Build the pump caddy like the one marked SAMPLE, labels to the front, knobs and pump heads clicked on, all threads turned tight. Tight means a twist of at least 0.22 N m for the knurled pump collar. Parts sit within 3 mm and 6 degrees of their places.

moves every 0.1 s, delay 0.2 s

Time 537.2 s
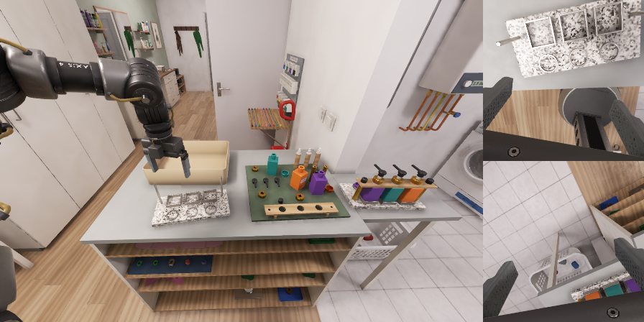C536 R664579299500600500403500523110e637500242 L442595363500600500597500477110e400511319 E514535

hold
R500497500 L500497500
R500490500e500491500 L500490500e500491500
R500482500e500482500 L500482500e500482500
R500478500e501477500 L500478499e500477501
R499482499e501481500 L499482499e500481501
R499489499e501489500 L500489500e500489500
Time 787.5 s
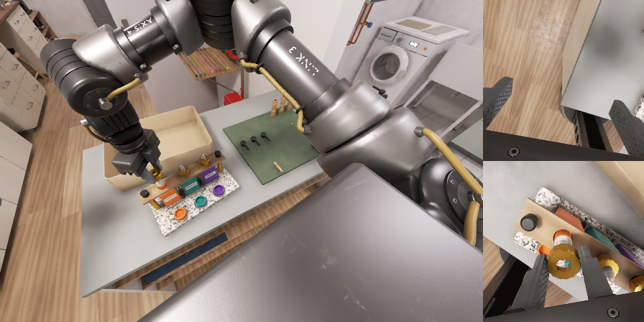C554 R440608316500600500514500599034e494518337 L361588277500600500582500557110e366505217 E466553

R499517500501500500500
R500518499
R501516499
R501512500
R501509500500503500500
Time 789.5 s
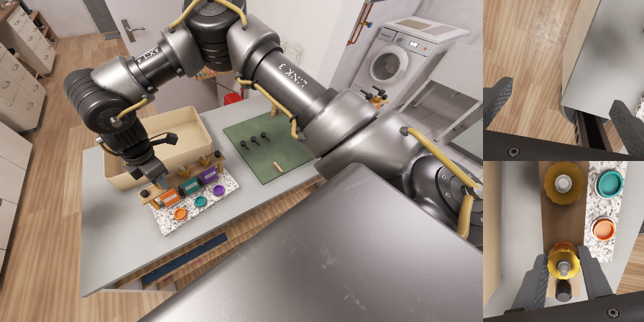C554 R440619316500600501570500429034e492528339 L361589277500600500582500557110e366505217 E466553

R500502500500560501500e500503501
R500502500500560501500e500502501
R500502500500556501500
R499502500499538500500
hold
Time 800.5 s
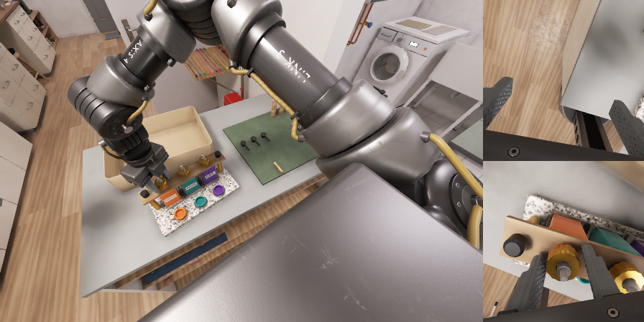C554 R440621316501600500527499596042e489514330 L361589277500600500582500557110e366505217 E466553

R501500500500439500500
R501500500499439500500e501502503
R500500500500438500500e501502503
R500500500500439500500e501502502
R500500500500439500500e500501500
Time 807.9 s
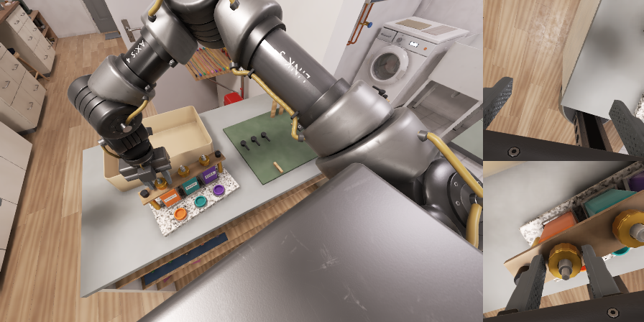C554 R440621316501600499589500547042e489516331 L361589277500600500582500557110e366505217 E466553

R500499500500439500500
R500500501500439500500e500500500
R500500500500438500500
R500500500500439500500e501503503
R500499500500439500500
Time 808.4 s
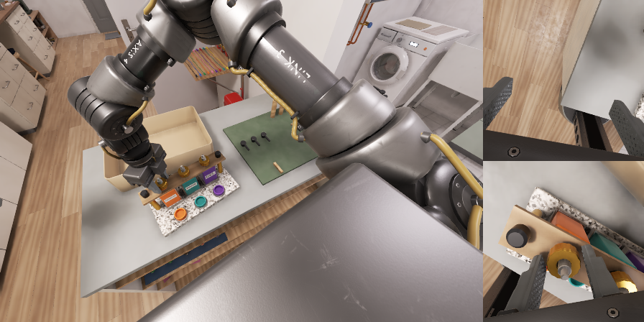C554 R440621316501600500507500600042e489514330 L361589277500600500582500557110e366505217 E466553

R500500500500439500500e501502503
R500500500500439500500e500501500
R501500500500439500500e501503503
R500500500500439500500
R500500500500439500500e500501501
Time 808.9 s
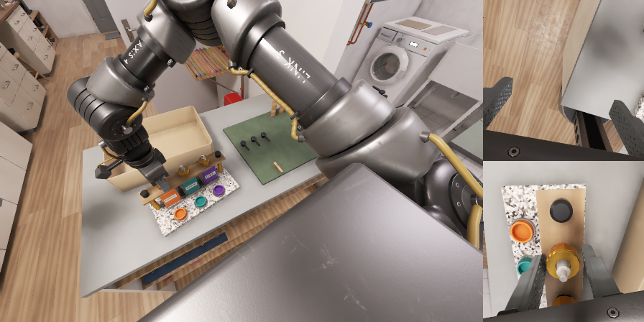C554 R440621316500600501419500558042e489514330 L361589277500600500582500557110e366505217 E466553

R500500500500439500500
R500500500500443500500
R500499500500462500500
R501500500500483500500
hold
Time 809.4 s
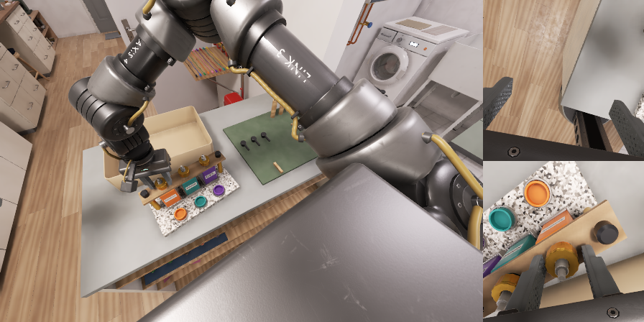C554 R440621316500600501407500464042e489513329 L361589277500600500582500557110e366505217 E466553

R500500500500500500486
hold
hold
hold
R500500500500504500500
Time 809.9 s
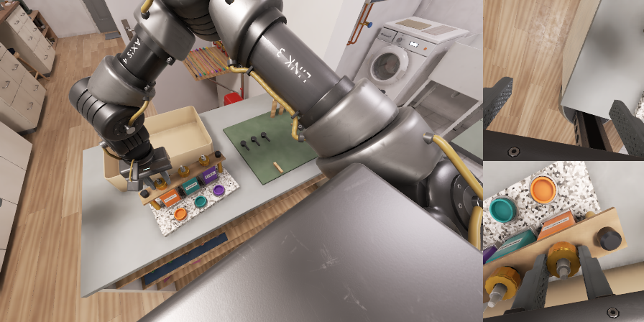C554 R440621316500600501410500457033e489512328 L361589277500600500582500557110e366505217 E466553

R500500500500522500492
R500500500500542500500
R500500500500555500500
R501500500499558500500
R501500500499558500500
R501500499500558500500
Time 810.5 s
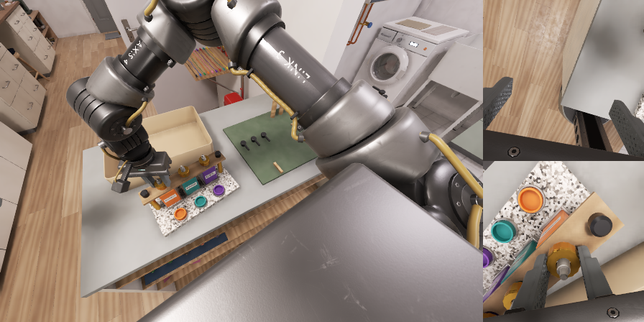C554 R440621316500600501400500502033e489515330 L361589277500600500582500557110e366505217 E466553

R500500499500558500500e502511508
R500500499500558500500
R500500499499558500500
R500500499500558501500
R500500499500558501500
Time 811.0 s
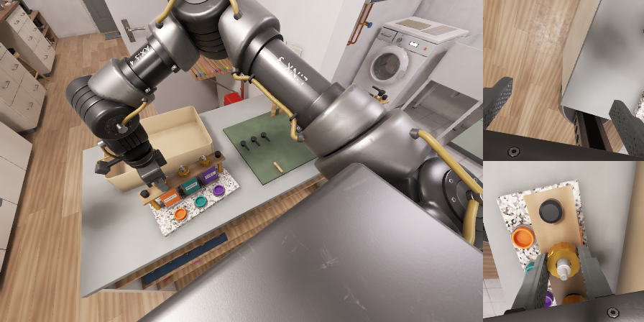C554 R440621316501600501445500584033e490521335 L361589277500600500582500557110e366505217 E466553

R500499500500558501500
R500499500499559500500e503512507
R500499499499558500500
R500500499500558500500e502504503
R500500499500558501500e501500501
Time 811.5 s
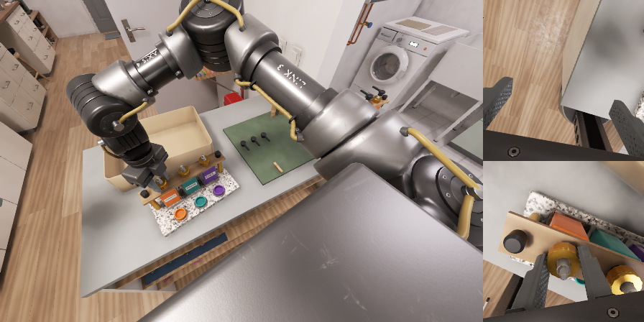C554 R440621316501600500539500592033e491528339 L361589277500600500582500557110e366505217 E466553

R499499499500558501500
R499499499500559501500e502498501
R499500500499559500500
R499499500499556501500e502499501
R500499500500545501500e502498501
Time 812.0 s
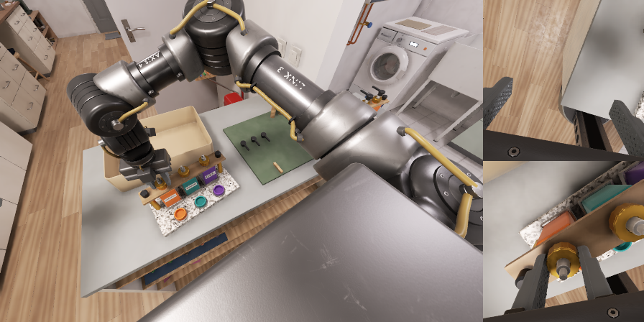C554 R440621315500600500598500520033e491530340 L361589277500600500582500557110e366505217 E466553

R500499500500532501500
R500499500500523501500
R499499500500520501500
R500500500500497500500
hold
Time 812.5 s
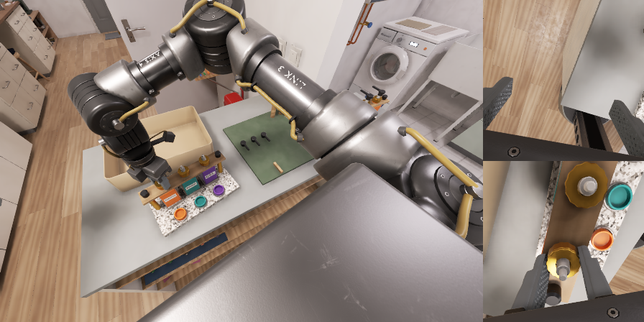C554 R440621316500600500589500454033e492530340 L361589277500600500582500557110e366505217 E466553

hold
hold
hold
R500500500500503500490
R500500500500507500500
R500500500500510500500
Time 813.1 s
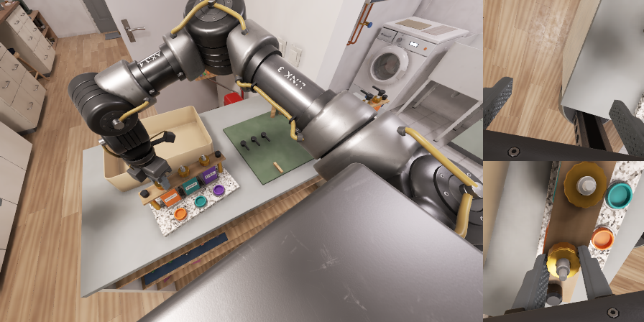C554 R440621316500600499589500455033e492530340 L361589277500600500582500557110e366505217 E466553

R501499500500509500500
R500499500500507500500
hold
hold
hold
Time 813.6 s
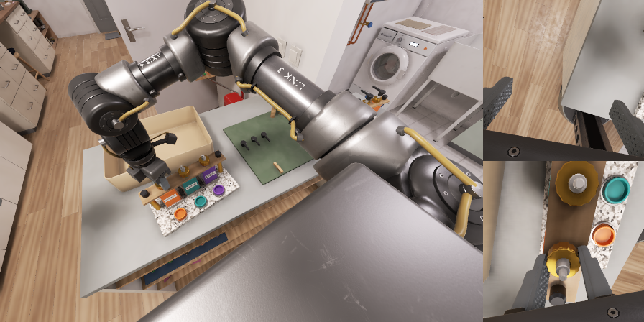C554 R440621315500600499585500447033e492531340 L361589277500600500582500557110e366505217 E466553

hold
R500499500500503500510
hold
hold
hold
R501494500e501491498
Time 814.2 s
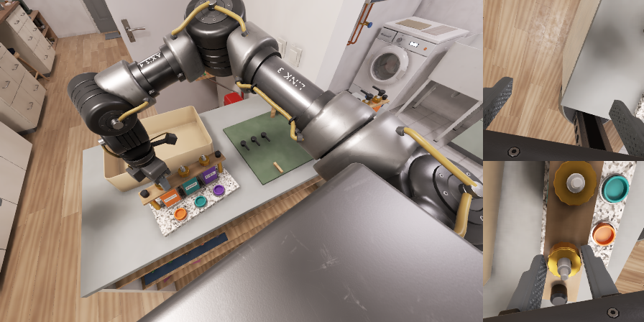C554 R440621316500600499584500445043e492531340 L361589277500600500582500557110e366505217 E466553

R502483501500500500500e503478495
R505475504500498500500e508471496
R510474509500496500500e515475502
R518478518500492500500e523480510
R528482530500487500500e533483517
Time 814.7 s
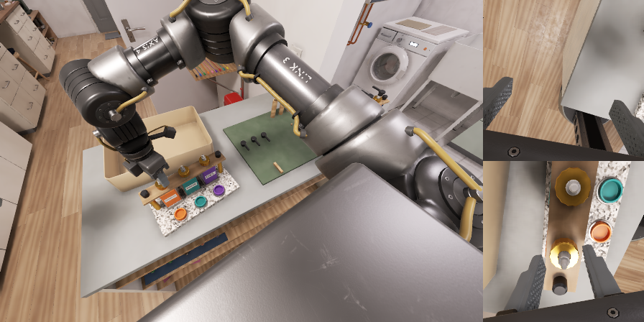C554 R441614317500600500584500445043e493524339 L361589277500600500582500557110e366505217 E466553

R535487539500482500497e541485521
R540492543500480500500e545489522
R542497544500479500500e546493522
R543502544500480500500e546497521
R542508544500480500500
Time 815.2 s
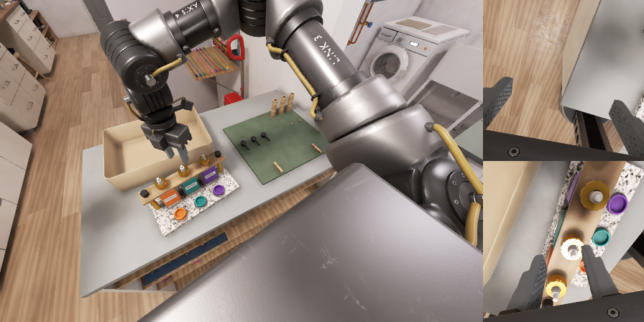C554 R456607333500600500595500469040e509516347 L361588277500600500582500557110e366505216 E466553

R541514544500480500500
R540520543501480500500
R539524541501481500500
R538527540501481500500e530513511
R537529540500482500500e530521512
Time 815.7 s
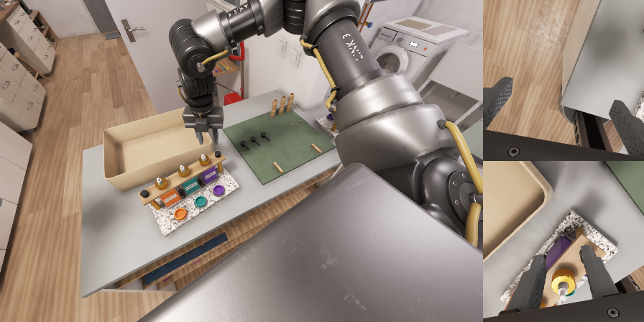C554 R475614354500600500600500502040e530518357 L361589277500600500582500557110e366505217 E466553

R537529540500482500500e531526512
R538530540501482500500e532531512
R537528539501482500500e529528509
R535527537501483500500e524524506
R528524529500486500500e520525505
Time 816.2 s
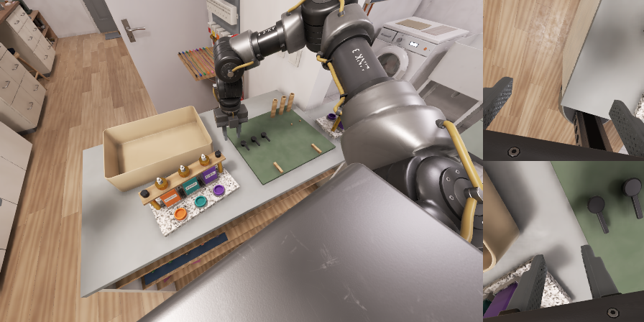C554 R494628374500600500595500532040e546529363 L361589277500600500582500557110e366505217 E466553

R516521518501491500500e512523504
R507515508501496500500e504514502
R502509502e500507501
Re500501500
R500499499500500500500
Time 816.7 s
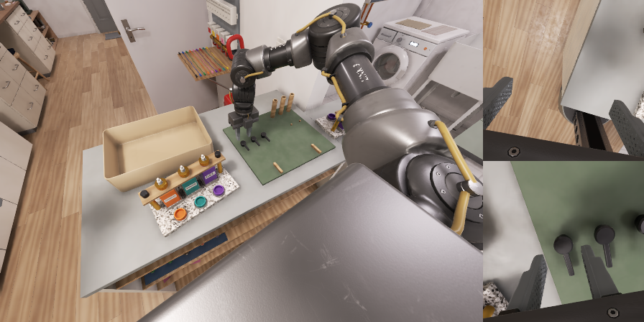C554 R503638384500600500588500547040e554539365 L361589277500600500582500557110e366504217 E466553

hold
hold
R500507500500499500500
R499515500500498500500
R500522500500498500500
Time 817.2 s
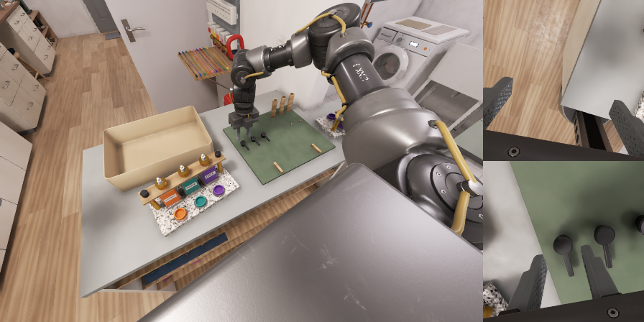C554 R503638384500600500588500547040e554539365 L361589277500600500582500557110e366505217 E466553

R500523500500498500500
R501520500
R500514500
R500507499
hold
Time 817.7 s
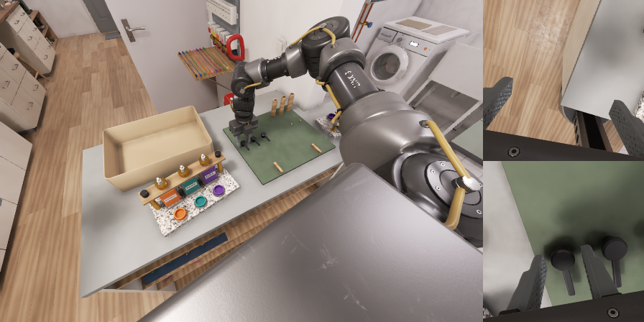C554 R503648384500600500587500550040e552545366 L361589277500600500582500557110e366505217 E466553

hold
R500500500500500500460
hold
hold
hold
hold
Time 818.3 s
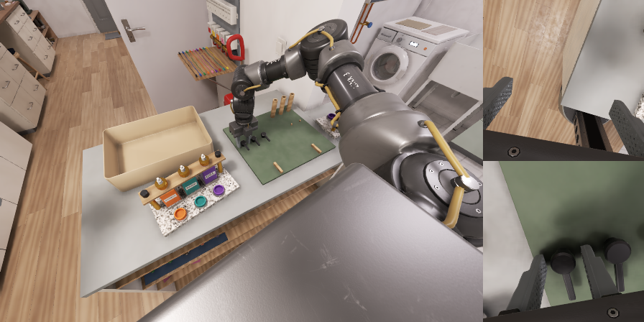C554 R503649384500600500587500550036e552546366 L361589277500600500582500557110e366505217 E466553

hold
R500498500
R500490500
R499480498
R493471491500499500500
R486465481
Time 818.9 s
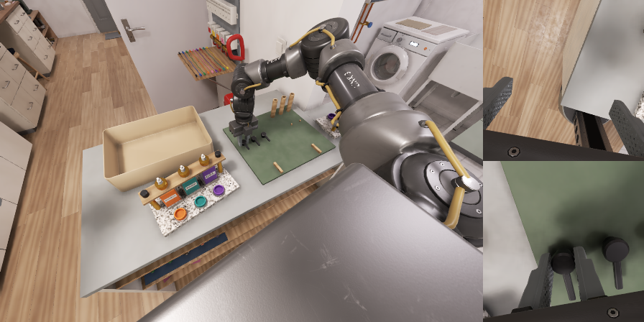C554 R503647384500600500587500550024e552546366 L361589277500600500582500557110e366505216 E466553

R479463472500498500500
R476463467500497500500
R474463465500497500500e483475495
R475463465499497499500e482473494
R474464464499497499500e479474493
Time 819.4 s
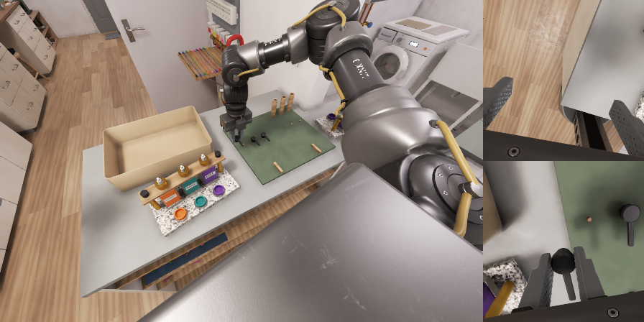C554 R495630373499600501585500553024e551536365 L361589277500600500582500557110e366505217 E466553

R474466464499497500500e478477492
R473469462500497500500e476478491
R471471461500497500500e473477489
R470474460500497500500e468471484
R471477460499497500500e468472482
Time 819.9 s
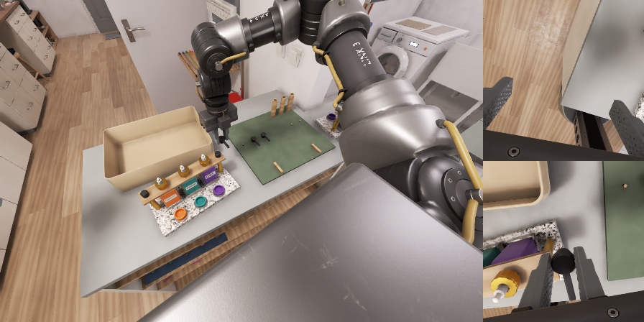C554 R482614355500600500582500557024e541524361 L361589277500600500582500557110e366505217 E466553

R476484466499497500500
R482491474
R489502485500499500500
R496511494
R499511499
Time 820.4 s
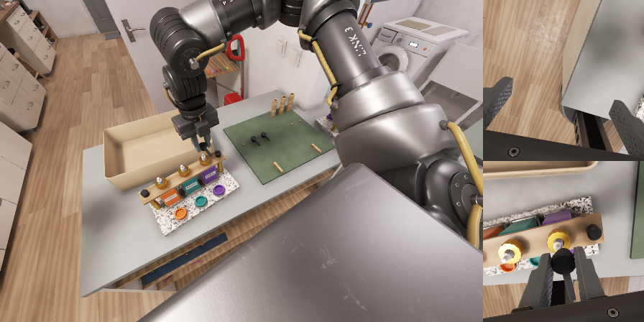C554 R471605339500600500580500560024e527514354 L361589277500600500582500557110e366505217 E466553

hold
hold
hold
R501501500500499500500
R500503500
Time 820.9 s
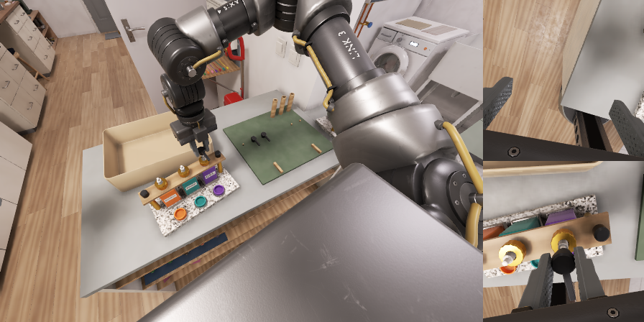C554 R470608338500600500580500560024e525516354 L361589277500600500582500557110e366505217 E466553

R500504500
R500504500
R501504500
R501504500
R500505500
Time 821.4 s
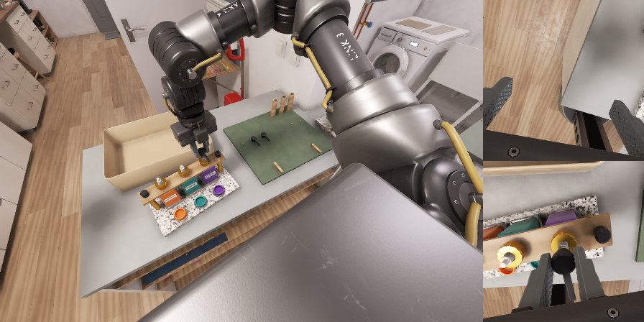C554 R470610338500600500579500561024e524517354 L361589277500600500582500557110e366505217 E466553

R500506500
R500509500
R501511500
R501513500
R501515500
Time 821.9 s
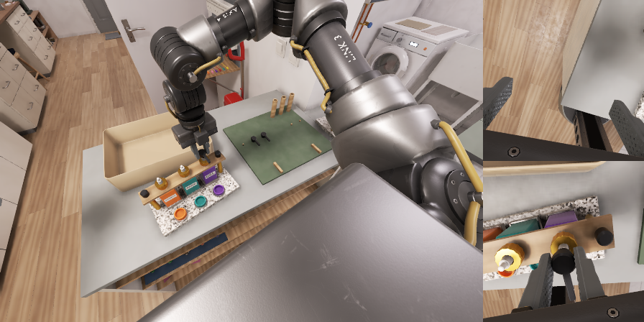C554 R470612338500600500579500561024e524518355 L361589277500600500582500557110e366505217 E466553

R501515500
R501514500
R501515500
R501514500
R501510500
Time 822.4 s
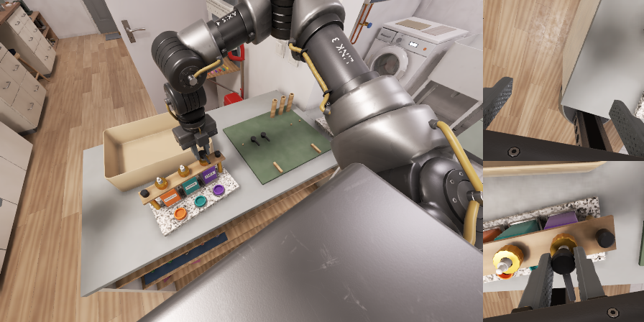C553 R469613339500600501579500561024e523520356 L361589277500600500582500557110e365505217 E466553

R501506500
R501502500
R501498500
hold
R501498499
hold
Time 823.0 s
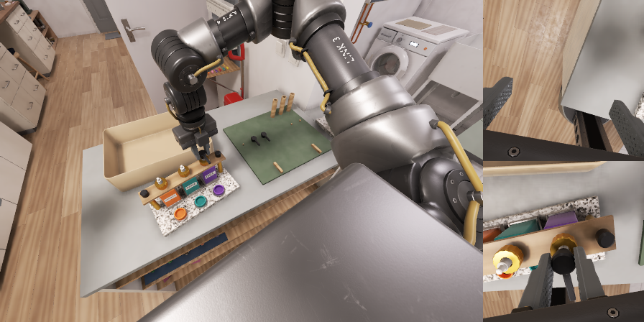C554 R470613338500600500579500561024e524519355 L361589277500600500582500557110e366505217 E466553

hold
hold
R500499500500500500512
hold
hold
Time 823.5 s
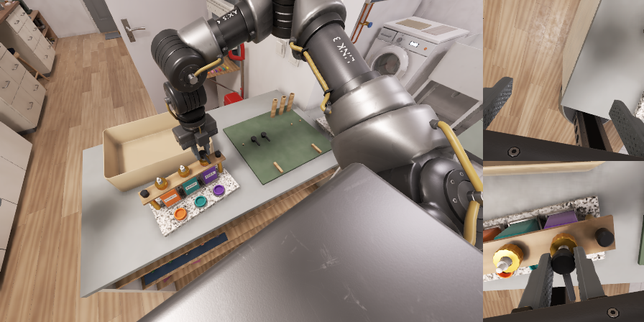C554 R470613338500600500579500561024e524519355 L361588277500600500582500557110e366505217 E466553

hold
R501495500
R501486501
R507480508500500500504
R517483519500501500500e524487502
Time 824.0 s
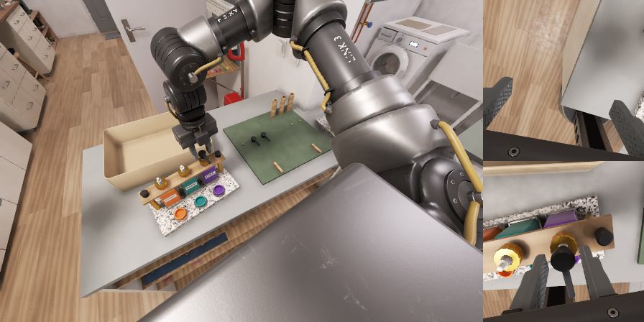C554 R470611338500600500579500561036e524519355 L361589277500600500582500557110e366505217 E466553

R528492531499502500500e534494506
R534503539499503500500
R537514542500503500500
R536522541500504500500
R534527539500503500500
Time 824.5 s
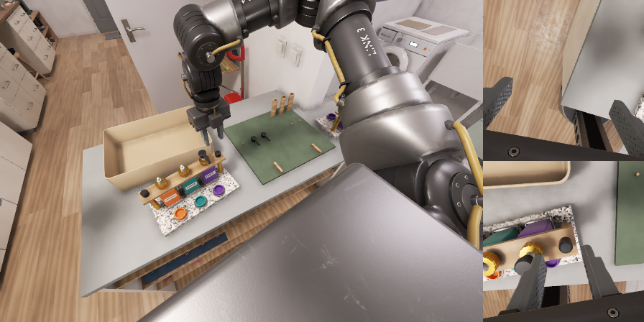C554 R480607351500600500581500559040e536515357 L361588277500600500582500557110e366505217 E466553

R533529538500503500500
R533529538501503499500e525518507
R533528538501503500500e523516505
R534528539501503500500
R534527539500503500500e523524505
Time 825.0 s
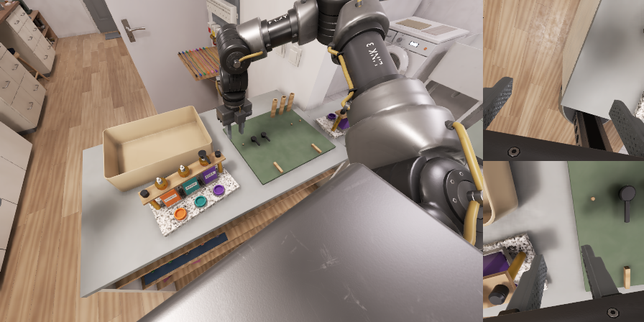C554 R497620370500600499584500554040e551525362 L361589277500600500582500557110e366505217 E466553

R533526538500503500500e520528505
R531525536500503500500
R524523528
R515521516501501500500
R505515507
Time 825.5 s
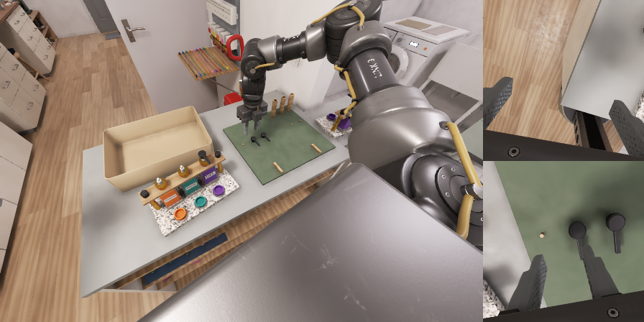C554 R512633388500600499586501550040e561536364 L361589277500600500582500557110e366505216 E466553

hold
R500501500
hold
hold
R500507500
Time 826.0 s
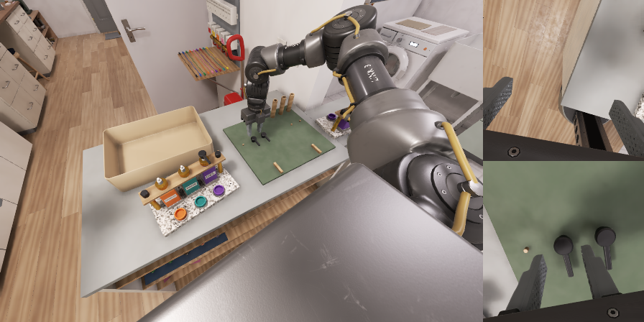C554 R515638391500600500587500550040e563540365 L361589277500600500582500557110e366505217 E466553

R500514500
R500521500
R500523500
R500521500
R500515500
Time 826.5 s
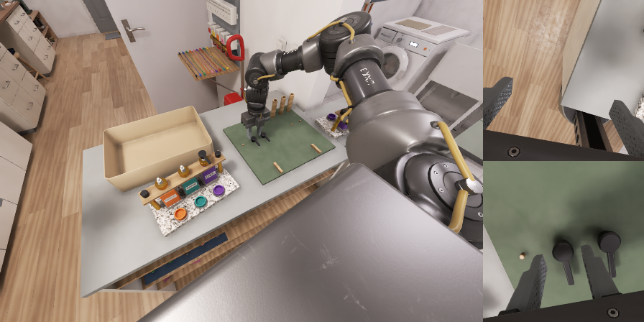C554 R515644391500600500587500550040e562543365 L361589277500600500582500557110e366505217 E466553

hold
R500502499
hold
R500500500500500500460
R500500500
hold
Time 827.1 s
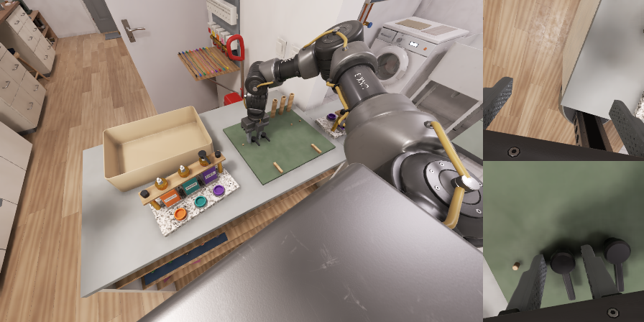C554 R515649391500600500587500550040e561547365 L361589277500600500582500557110e366505217 E466553

hold
hold
hold
R500494500
R500484500
R494474494
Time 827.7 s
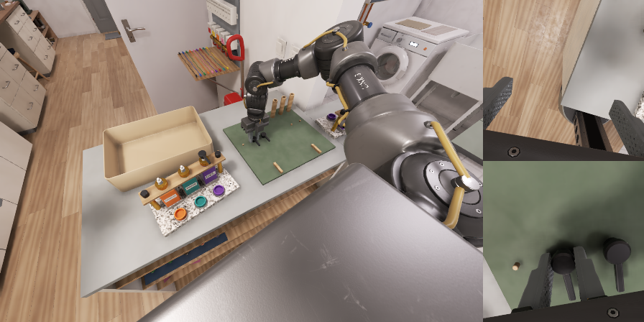C554 R515649391500600500587500550024e561547365 L361589277500600500582500557110e366505217 E466553

R485468484500499500500
R476466474
R469466467500498499500
R466467464500498499500
R465467464500498500500
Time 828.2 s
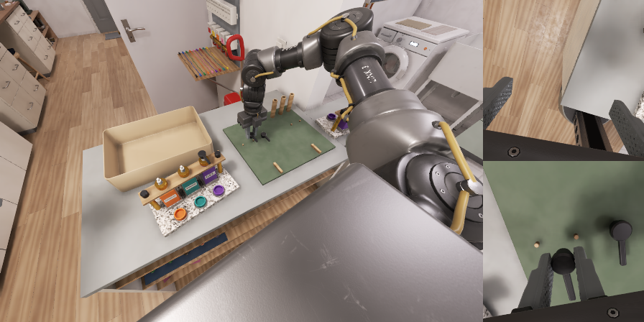C554 R510638386500600500586500551024e561540365 L361589277500600500582500557110e365505217 E466553

R466466464499498500500
R466465464499498500500
R467466464499498500500e470470491
R466467464500498500500e468465488
R465468463500498500500e467469487
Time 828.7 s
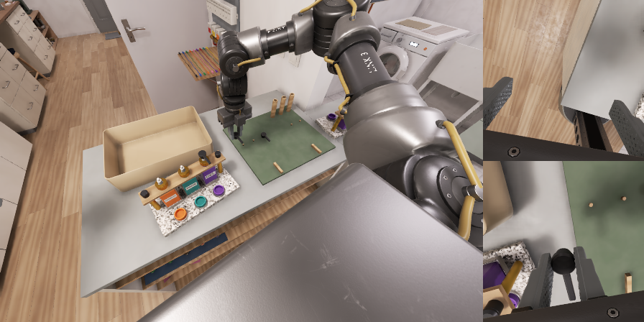C554 R494621368500600500585500553024e550530363 L361589277500600500582500557110e366505217 E466553

R463471461500498500500e466477487
R462475460499498500500e463482486
R462480460499497500500e461485485
R461487459e458490484
R459494457500497500500
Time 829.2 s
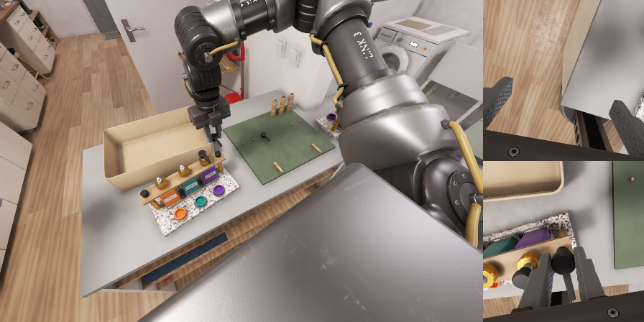C554 R477606350500600500583500556024e534517357 L361589277500600500582500557110e366505217 E466553

R462500459
R466504464500498500500
R476509475
R487515486500499501500
R496515496
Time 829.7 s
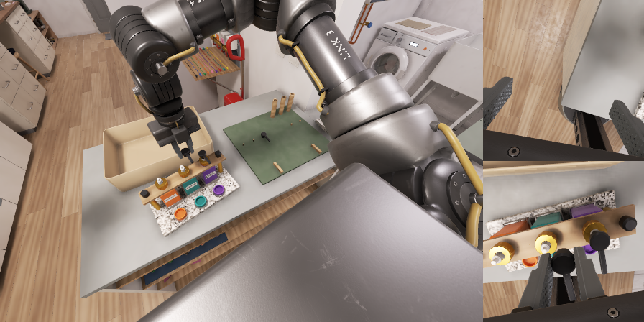C554 R458603330501600500580499559024e514515349 L361589277500600500582500557110e366505217 E466553

hold
hold
hold
R500500499
hold
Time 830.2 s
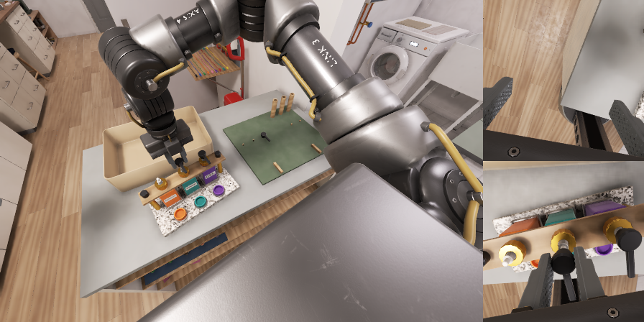C554 R455608327500600500580500560024e509518348 L361589277500600500582500557110e366505216 E466553

hold
hold
R501501501
hold
hold
